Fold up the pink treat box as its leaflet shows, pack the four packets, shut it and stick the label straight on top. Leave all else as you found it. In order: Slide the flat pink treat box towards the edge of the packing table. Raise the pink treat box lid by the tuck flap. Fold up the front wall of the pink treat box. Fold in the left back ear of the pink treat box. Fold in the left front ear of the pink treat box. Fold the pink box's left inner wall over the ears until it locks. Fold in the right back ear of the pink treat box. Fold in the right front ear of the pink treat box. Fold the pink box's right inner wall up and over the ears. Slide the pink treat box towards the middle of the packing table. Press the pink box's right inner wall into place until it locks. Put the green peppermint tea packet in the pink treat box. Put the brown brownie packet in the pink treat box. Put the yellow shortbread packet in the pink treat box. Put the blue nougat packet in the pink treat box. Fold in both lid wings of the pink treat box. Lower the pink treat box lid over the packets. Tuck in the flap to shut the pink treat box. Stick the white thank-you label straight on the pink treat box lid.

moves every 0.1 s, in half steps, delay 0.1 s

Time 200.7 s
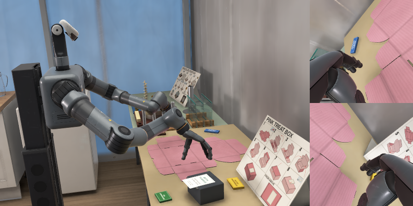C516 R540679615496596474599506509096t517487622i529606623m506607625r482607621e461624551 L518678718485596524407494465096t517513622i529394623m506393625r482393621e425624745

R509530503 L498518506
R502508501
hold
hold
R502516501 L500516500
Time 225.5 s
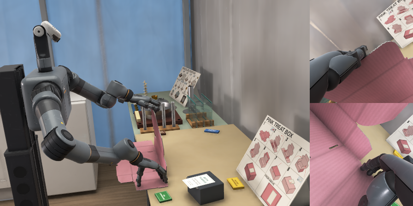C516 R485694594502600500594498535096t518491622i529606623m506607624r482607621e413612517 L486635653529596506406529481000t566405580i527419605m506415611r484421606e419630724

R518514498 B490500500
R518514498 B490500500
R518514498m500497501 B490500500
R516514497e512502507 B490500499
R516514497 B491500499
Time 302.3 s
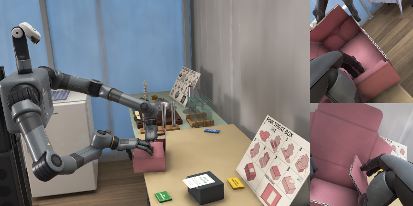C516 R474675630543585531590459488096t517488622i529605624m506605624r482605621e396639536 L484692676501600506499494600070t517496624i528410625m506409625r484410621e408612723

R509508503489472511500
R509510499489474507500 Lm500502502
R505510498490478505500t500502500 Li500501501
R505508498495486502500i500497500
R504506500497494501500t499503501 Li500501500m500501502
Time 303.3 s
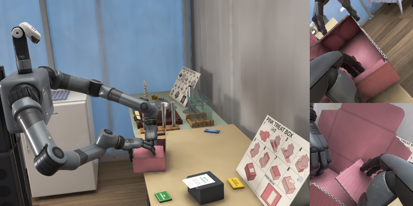C516 R474677630531590531593464511096t518488622i529603624m506605625r482605621e399632531 L484692676501600506498494600071t517496624i528410625m506408624r484410621e408612723

R503514503482498497500i499491502
R502516505477498498500t498503500i499491502
R502516505475498497500i499492502e524498515
R503518503474498495500i499493501e523498517
R503518503474498495500t499503500i499493501 Lm500501502
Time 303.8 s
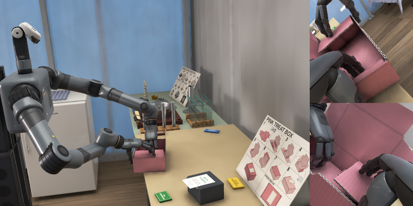C516 R474680630535593514591463520093t517490622i528595626m506605625r482605621e404632535 L484692676501600506498494600071t517496624i528410625m506408624r484410621e408612723

R503520503476500495500
R503520503476500495500 Lm500501502
R503518503477500493500
R504516501479500494500 Lm500500502
R504514500
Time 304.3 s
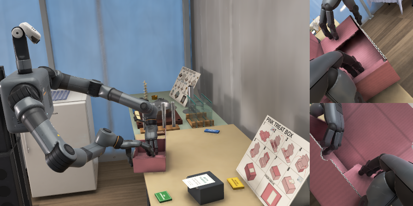C516 R474683631539592496589463527090t517492622i528592626m506605625r482605621e407634539 L484692676502600506498494600071t517496624i528410625m506408624r484410621e408612723

Li500502500
hold
Ri500498501
hold
hold
Li500499500
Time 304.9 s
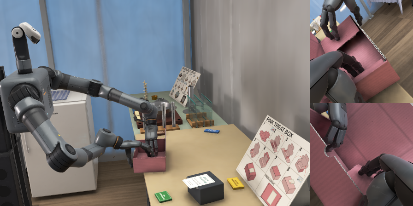C516 R473684631540591493589463528090t517492622i528592627m506605625r482605621e407634541 L484692676502600506498494600070t517496624i527411625m506407625r484410621e408612723

Ri500499500
Ri500501500
hold
Ri500502499
Ri500502499
Ri500503499
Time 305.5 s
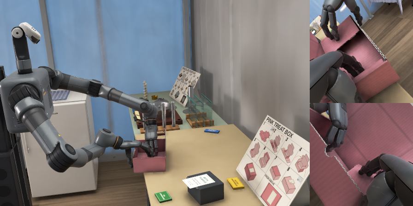C516 R473684631540591493589463528091t517492622i528594626m506605625r482605621e407634541 L484692676502600506498494600071t517496624i527411625m506407625r484410621e408612723

Ri500500501 Li500499500
hold
Ri500500499r500499501 Lm500500501
Ri500501499m500500499 Li500499500
R506502500498500506500i500502499
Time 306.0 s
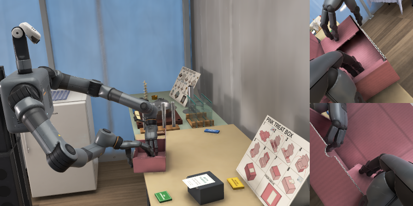C516 R473684631540591493589463528092t517492622i528597626m506605625r482605621e407634541 L484692676502600506498494600071t517496624i527410625m506407624r484410621e408612723

R506496502494500517500 Lm500501502
R506488502489498530500m500499500e531478509
R504482506484496543500i500499501e543470516
R502480507481496551500t500498501i500498501m500499501e548470526
R498480510480496552500t500496501i500502500m500498501e547472535 Lm500501502
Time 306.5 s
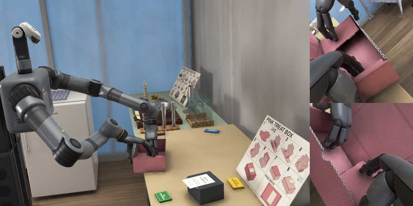C516 R473680631517597484594489533093t516493622i528599626m506607624r482605621e413630543 L484692676501600506499494600071t517496624i527410625m506407624r484410621e408612723

R497482509484494548500i501505498e541474534
R499488504488492538500t501499500i501506498m500496501
R501494496491484529500m500496501
R507498488497474518500m500495501
R513502481502462511500 Lm500502502
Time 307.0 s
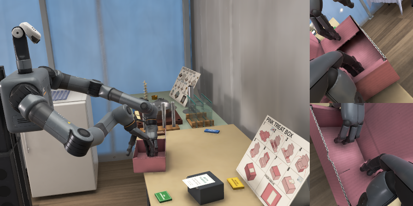C516 R471676631486595471587526543096t517489623i529604624m506607624r482605621e423624549 L484692676501600506499494600071t517496624i527410625m506407624r484410621e408612723

R515504476505454508500
R519506473511450506500m500497501 Li500499501
R521510472516450502500
R522514474517458500500
R518514479513468499500
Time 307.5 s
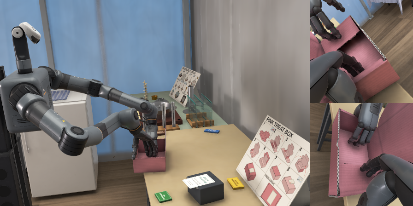C516 R475676625494597476558523578096t517489623i529604624m506602625r482605621e420618540 L484692676501600506498494600071t517496624i527410626m506407625r484410621e408612723

R516512487509480499500m500501500 Li500498499
R511508493504492500500
Rm500501500
Rm500501500
Rm500502500
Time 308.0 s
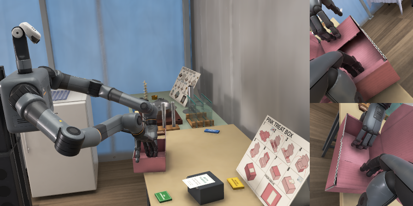C516 R477677623498598482547517587096t517489623i529604624m506603625r482605621e418617536 L484692676501600506499494600072t517496624i528409625m506408625r484410621e408612723

R506510500497498501500t500505501i499492501m500495500r500496500 L495518509t500495500i499505500m500506500r501506500
R509516505498492499500t500511501i499486501m500488500r501490500 L496506511t500490500i499511500m500511500r501512500
R510522508496486499500t500512500i499487500m500488500r501489500 L498500512t500489500i499512500m500512500r501512500
R509522510496482499500t500511500i499489500m500487501r501490499 L501498509508500501500t500490500i499512500m500512500r501512500
R507522511496482499500t500511500i499489500m500487501r501489500 L503498503508498501500t500491500i499512500m500512500r500505500
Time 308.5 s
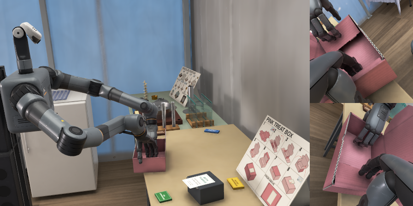C516 R479680624501598481540517590074t517501624i527589625m506594624r483594621e419617537 L483692678500600508499492600051t517486624i527420625m506418625r485422621e408611724

R507522509497482497500t500513500i499488500m500488500r501489500 L504498501508498501500t500491500i500505500m500511500r500505500
R507524509497482497500t500512500i499489500m500488500r501488500 L504498501506498500500t500498500i500505500m500505500r500504500
R510524508496482499500t500510500i500495500m500503500r501489500 L504500501505498498500t500497500m500503500
R509522505497484501500t500499500i500499500m500501500r501494500 L504500501505498498500
R509518505499486502500t500501500i500499500m500499500r500499500 L504500501504498500500t501492498i500504499m500503499
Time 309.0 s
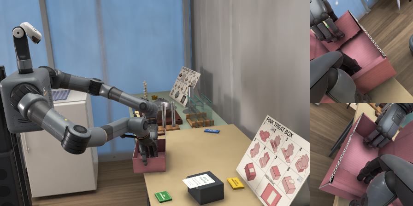C516 R481685627506598479524519595045t517517624i526575625m506583625r485577621e422618542 L484692679500599514497486599032t517478624i526430625m506429625r485430621e409610724

R510516502499488504500r500499500 L502500501504498500500t500499500i500500499m500501500
R509514499499492504500t500506499i500496499m500495499 L502500501504498500500i500499500
R507512498500494506500t500506499i500495499m500496499 L504498501504498500500
R507512498500492506500t500506500m500496500r500499500 L506498502504498500500m500499500
R509510499498492506500t500507499i500496500r500498500 L504500501504500500500
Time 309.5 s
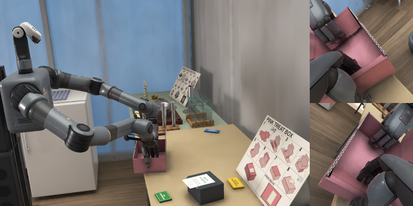C516 R483689627504598480513520597040t517518623i526572624m506577624r485575621e425618546 L485691679500598519495481598030t517476624i526430624m506430625r485430621e409609723

R509510499498494506500t500508499i500495500m500497500 L504502501504500500500
R507508498500496504500t500509499i500495500m500497500 L502502501504498500500
Rt501509499i500494500m500496500r500498500
R500502500t501510498i500494499m500496499 L500500500
Rt501507499m500497500
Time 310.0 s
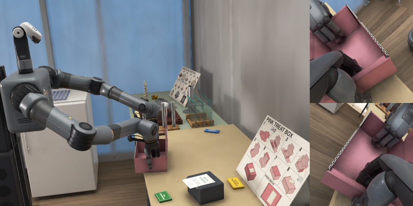C516 R484690627501598480509520598030t517523623i525568625m506573624r485573621e426617548 L485691679500598522494478597030t517477624i526430625m506430624r485430621e410609723

R499502502t500503500i500496499r500499500
Rt500500501i500498500
Rt500502500i500497500r500499500 L500498500t500496500i500502500m500503500r500502500
R501500498t501513497i499492498m500497499r500497499 L501492498499500497500t500494500i500504500m500505500r500505500
R500500496t501516496i499491498m500496499 L503486497t500494500i500504500m500505500
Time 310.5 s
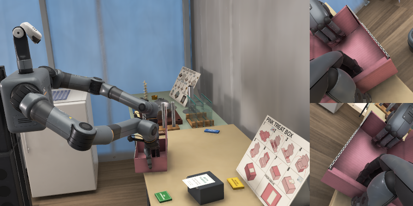C516 R484690627501598480509520598026t517525623i525566624m506570624r485571621e426618548 L486691679501598521494479598025t517473624i525432625m506432624r486432621e410608723

R500500494t501518495i499488497m500495499 L503490499499500497500t500495500i500504500m500505500r500505500
R500500494t502518495i499487497m500495499r500498500 L500496500t500495500i500504500m500505500r500505500
R498500493t502519495i499486496m500494499 L499500504t500495500i500504500m500505500r500505500
R498498495t502520495i499486496m500494499 Lt500495500i500505500m500505500r500505500
R500498494t503521493i499485495m500493498r500498500 L499500504t500495500i500505500m500505500r500505500
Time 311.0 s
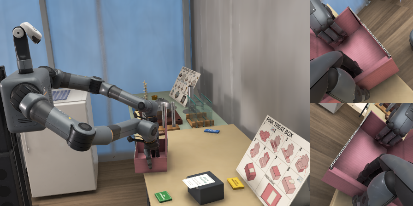C516 R484690626501598480509520598023t516527623i525565625m506568624r486568620e425617547 L486689679502598521493480598012t517466624i525437625m506439625r486439621e409608724

R500500494t503522493 L500500504i500505500m500500499r500499500
R500500494 L500500504t500500499i500505500m500499499
R500500494t503522492i499483494m500491497r500497499 Lt501492498i500503499m500504499r500503499
R500498496t502521493i499482494m500491497r500496499 Lt502481493i499510496m500509498r500503499
Rt502520493i499482494 Lt504470487i499516493m500511496r500504498
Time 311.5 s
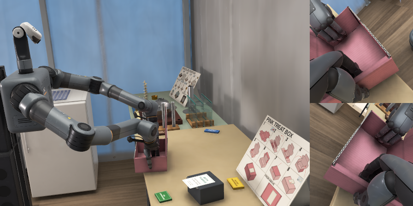C516 R484690624501598480509520598013t517534622i525562624m506565623r486566620e425617546 L486689680502598521494480598007t517464624i525441625m506440625r486440621e409608724

Rt502519493i499483494m500493498r500497500 L499500502t504468485i499517492m500511495r500505498
Rt503518493i499485494m500495499 Lr500504499
Rt503520492i499484494m500495499 Lr500503499
Rt503521491i499483493m500494498r500498500 Li499516493
Rt503522491m500493498 Lr500504499
Ri499482493r500498500
hold
Rt504524490m500492497r500497499
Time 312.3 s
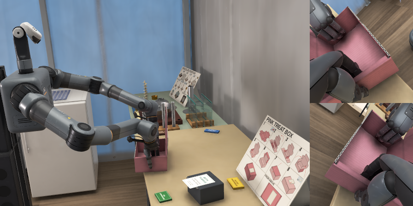C516 R484689624501598480509520598005t516537622i524557624m506560623r486562620e425617546 L486689680502598520494480598004t516463624i524443624m506441625r486441621e409608725

hold
hold
R498500499
R496498499
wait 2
R498496493500498500500 L494498493500498500500
R495496485500496500500t504521491i499484493r500499500 L487496484501494498500t505471487i499514494m500510496
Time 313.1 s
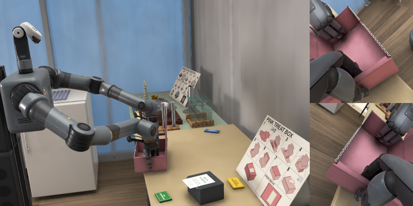C516 R483689624501598480509520598004t516537622i524557624m506559624r486561620e425617546 L486689680502598520494480598004t516463624i524443624m506441625r486440621e409608725

R490496469500490500500t504519493i499485494m500493497 L470494467501488498500t505473488i499513495m500509496e492488522
R485496454500486500500t503517494i499486495m500494497e490484469 L458496452500484500500t505475489i499512495
R486496452498486499500t503516494i499487495 L459496450500486500500t505476490i499511496m500508497
R489498460498488499500t503516494 L466498460500488500500
R493500478499492502500i499488495 L482500478500492500500t504477491i499511496r500503499
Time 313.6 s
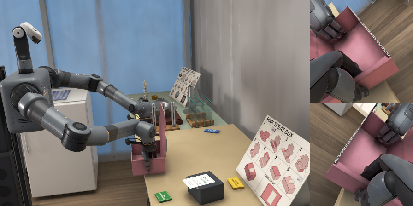C516 R481688614504598480499520598005t517536622i524556624m506559623r486561620e422614538 L477688670501598521483480597005t517463624i524442624m506441625r486440621e406606730

Rt503515495 Lt504478491
hold
Li499510496
Ri499489495 Lm500508497
hold
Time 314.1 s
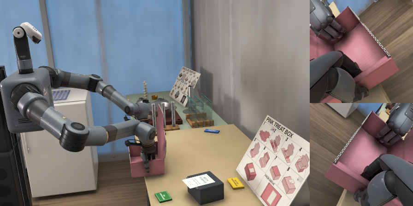C516 R480688613503598480496520598005t517536622i524556624m506559623r486561620e422614538 L476688668500598520481480596005t517463624i524442624m506441625r486440621e406606730

B502500500
B510500500
Rt502514495i499489496 L500500500 B521500500
Lt504479492 B532500500
B541500500
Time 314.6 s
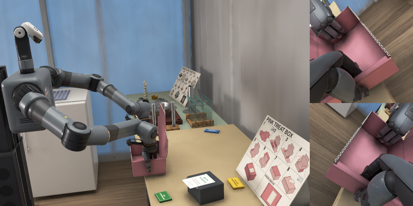C516 R484688613504598480496520598005t517536622i524556624m506559623r486561620e426614538 L479688669501598520481480596005t517463624i524442624m506441625r486440621e410606731

B549500500
B555500500
B560500499
B562500499
B563500500
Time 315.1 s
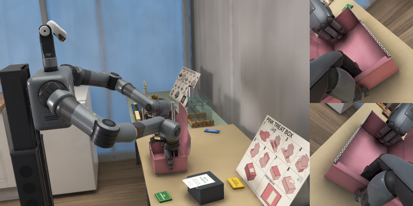C516 R512688617504598480496520598005t517536622i524556624m506559623r486561620e453614542 L507688673500598520481480596005t517463624i524442624m506441625r486440621e437606735

B561500500
B558500500
B553500500
B546500500
Rt502514496m500493497 B538500500
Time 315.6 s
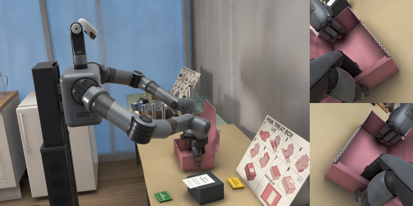C516 R544689622503598480496520598005t517536622i524556624m506559623r486561620e485614547 L539688677500598520481480596005t517463624i524442624m506441625r486440621e469606740

B529500500
B518500500
hold
hold
hold
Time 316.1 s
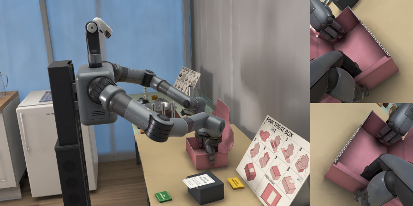C516 R558689624503598480496520598005t517536623i524556624m506558623r486561620e498614549 L553689679500598520481480596005t517463624i524442624m506441625r486440621e483606742

hold
hold
hold
hold
hold
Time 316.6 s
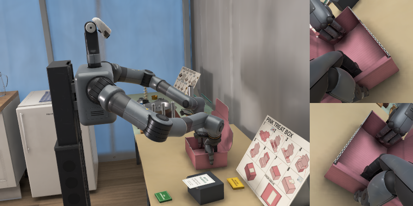C516 R557689624503598480496520598005t517536623i524556624m506558623r486561620e498614549 L552689679500598520481480596005t517463624i524442624m506441625r486440621e482606742

R498502499t503519493i499487495m500492495r500499500 L498500499t504476490i499512495m500509496r500504498
R500508500t503524490i499483493m500490494r500498499 L500504500t505470486i499515494m500511495r500505498
R500512500t504525490 L500508500t505469485i499516493
R500510500t504525489m500490495 L500506500
R498510499t504526489 L500502500
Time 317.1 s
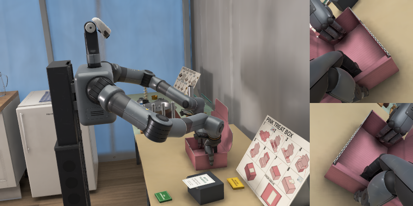C516 R557690624503598480496520598004t516536623i524555624m506557622r486560620e498614550 L552689679500598520481480596004t517462623i524442624m506441625r486441621e482606741

R500514500r500499500
R500518500
R499522497
R499524497
R500526496t505530486i499484492m500495499r500499500
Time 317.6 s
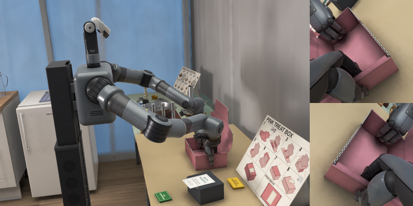C516 R557690624504598480496520598004t516535623i524554624m506557622r486559620e498615550 L552689679501598520481480596004t517462623i524442624m506441625r486441621e482607741

R500526496
hold
hold
Lt503484494i499508497m500506498r500502499
L503498499t500499500i500501500m500501500r500501500
